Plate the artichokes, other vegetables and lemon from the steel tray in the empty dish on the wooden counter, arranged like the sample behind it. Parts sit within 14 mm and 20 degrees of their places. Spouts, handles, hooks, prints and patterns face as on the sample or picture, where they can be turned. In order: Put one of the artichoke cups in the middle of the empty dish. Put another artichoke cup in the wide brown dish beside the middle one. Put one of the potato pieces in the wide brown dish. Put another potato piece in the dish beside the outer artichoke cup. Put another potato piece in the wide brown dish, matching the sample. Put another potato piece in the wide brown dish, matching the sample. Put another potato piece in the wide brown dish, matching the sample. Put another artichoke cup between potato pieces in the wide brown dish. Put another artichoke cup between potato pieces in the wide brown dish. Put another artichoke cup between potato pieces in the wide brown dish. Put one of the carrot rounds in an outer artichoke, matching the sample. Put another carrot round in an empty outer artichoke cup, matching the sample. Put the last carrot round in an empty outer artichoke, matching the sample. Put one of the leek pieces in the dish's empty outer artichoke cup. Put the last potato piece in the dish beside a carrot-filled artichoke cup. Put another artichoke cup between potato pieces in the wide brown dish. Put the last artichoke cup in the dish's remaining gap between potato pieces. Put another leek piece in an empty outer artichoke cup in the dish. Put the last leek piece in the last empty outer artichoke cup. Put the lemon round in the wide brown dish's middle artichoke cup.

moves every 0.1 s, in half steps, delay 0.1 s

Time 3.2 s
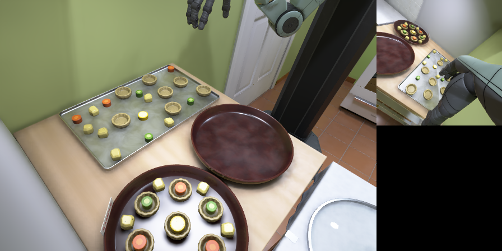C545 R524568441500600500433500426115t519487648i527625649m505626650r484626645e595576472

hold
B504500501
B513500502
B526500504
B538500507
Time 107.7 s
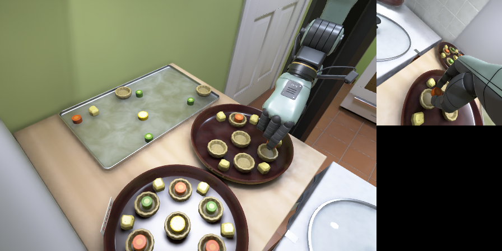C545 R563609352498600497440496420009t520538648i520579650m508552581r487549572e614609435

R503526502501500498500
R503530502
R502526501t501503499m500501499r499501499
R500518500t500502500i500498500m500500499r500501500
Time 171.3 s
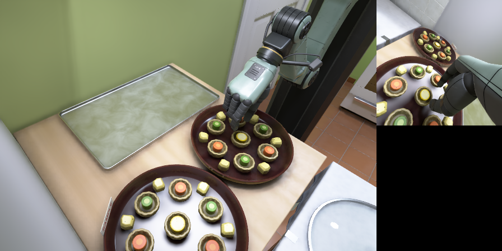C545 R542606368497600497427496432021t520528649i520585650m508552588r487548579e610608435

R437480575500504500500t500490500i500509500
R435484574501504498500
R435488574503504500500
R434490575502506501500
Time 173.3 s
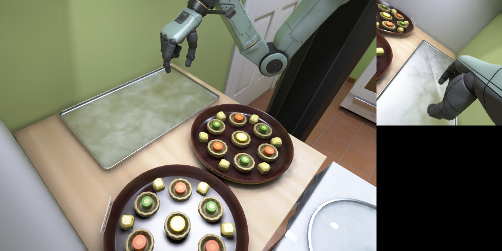C545 R498599420497600497420496440038t519517649i520595650m508552590r487549580e583602444

hold
hold
hold
hold
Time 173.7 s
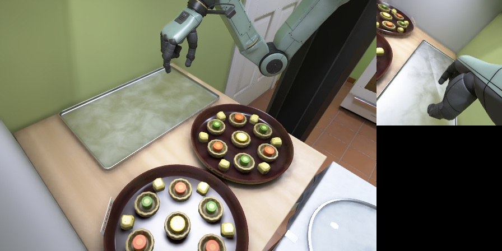C545 R498599420497600497420496440038t519517649i520595650m508552590r487549580e583602444

done
